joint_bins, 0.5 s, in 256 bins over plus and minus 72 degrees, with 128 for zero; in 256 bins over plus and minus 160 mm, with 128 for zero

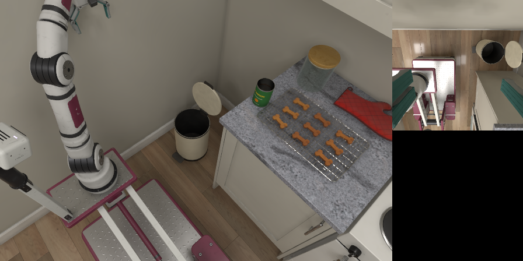R joints 37 11 -13 55 3 115 -49, 640 -295 1211, 0 0 -100, 0 -100 0, 120. Torso joints 199. Camera -280 -7 1872, 40 -36 -85, -65 -76 2

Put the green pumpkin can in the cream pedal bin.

139 118 119 146 128 112 127 255 128
